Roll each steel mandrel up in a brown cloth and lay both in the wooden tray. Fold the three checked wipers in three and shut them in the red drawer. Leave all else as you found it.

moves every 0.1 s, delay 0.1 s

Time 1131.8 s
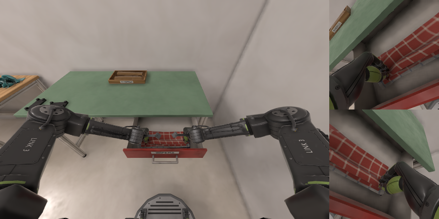C544 R532662342500600492501508600000t515536625i521550625m503549626r487548621l472549610e593568303 L470662342500600491499491400000t516458625i523446627m504452625r487453622l472451609e407568306 E500545

Rt501484501i501517501m499521501r500515500l500519500 Lt499517500i499487499m500484501r500481500l500481500
Rt500483502i500516500m500515501 Lt499519501i499489498m500487500r501485500
Rt500490502i500511500m501508500r500508499l502506499 Li499490499m500490500r501492499
Rt500496500r500506500l501503499 Lt500504500i500496500m500495500l501497499
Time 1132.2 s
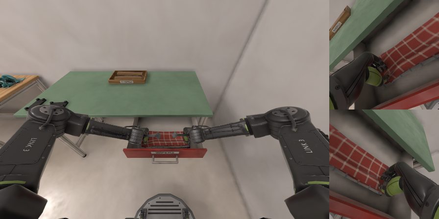C544 R532663342500600492501508600021t515529624i521564626m503565625r487563622l471568610e593568303 L470662342500600492499492400020t515471624i521435625m504436625r487434622l472432610e407568306 E500545

Rt500499500
hold
Lt500499500i500501500
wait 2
R500499498 L500499498
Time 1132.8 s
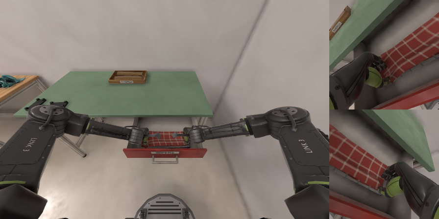C544 R532663342500600492501508600028t515525624i521568626m504568625r487569622l472571609e593568303 L470662342500600492499492400028t515475624i521432625m504431625r488431622l473429609e407568306 E500545

hold
R500499498
hold
L499499498
R500499498
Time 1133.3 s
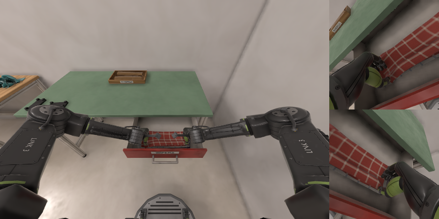C544 R532663341500600492501508600028t515525624i521568626m504568625r487569622l472571609e593568302 L470662342500600492499492400028t515475624i521432625m504431625r488431622l473429609e407568306 E500545

L500499498
hold
hold
hold
R500496499 L500496499
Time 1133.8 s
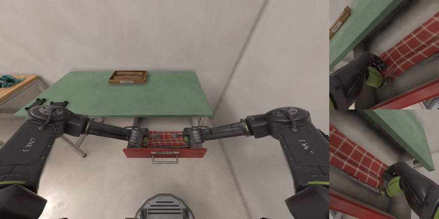C544 R532663341500600492501508600028t515525624i521568626m504568625r487569622l472571609e593568302 L470662342500600492499492400028t515475624i521432625m504431625r488431622l473429609e407568306 E500545

R500493499 L500493500
R500491500 L500491500
R500490500 L500490499
R500490500 L500490499
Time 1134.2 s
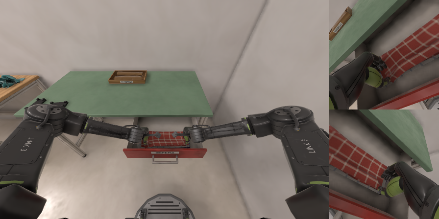C544 R532660341500600492501508600028t515525624i521568626m504568625r487569622l472571609e593566302 L470659342500600492499492400028t515475624i521432625m504431625r488431622l473429609e407567306 E500545

R500490499 L500490500
R500490499 L500490500
R500492500 L500492500
R500495500 L500495499
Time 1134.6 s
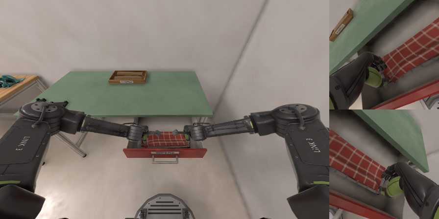C544 R532656341499600492501508600028t515525624i521568626m504568625r487569622l472571609e595564302 L470655342500600492499492400028t515475624i521432625m504431625r488431622l473429609e406564305 E500545

L500498499
hold
hold
R500490500501500500500e500492501 L500489501501500500500e500493501
R500479502503500500500e503487500 L499479502503500500500e497486500
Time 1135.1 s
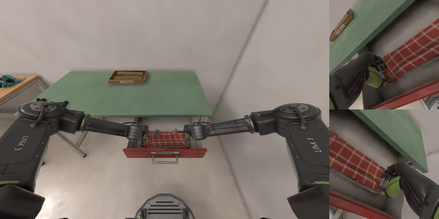C544 R532655342500600492501508600028t515525624i521568626m504568625r487569622l472571609e595564302 L470655342500600492499492400028t515475624i521432625m504431625r488431622l473429609e405564305 E500545

R501473502504500500500e506485498 L499473502504500500500e496485499
R502471500505500500500e507485496 L499471500504500500500e493484498
R503469499505500500500 L498469499506500500500
R504468498506500500500 L497469498507500500500
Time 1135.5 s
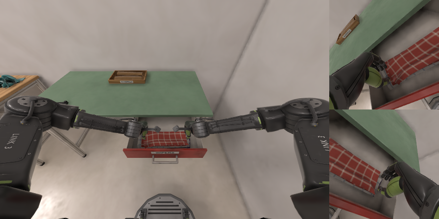C544 R533645343500600497501503600028t515525624i521568626m504568625r487569622l472571609e597557301 L469644343500600497499497400028t515475624i521432625m504431625r488431622l473429609e403557305 E500545

R506469496508500500500 L495469496508500500500
R509470494509500499500 L492470494508500500500e487487491
R513472491509500499500 L489473491509500500500e487488490
R515474490509500500500 L488475490509500500500
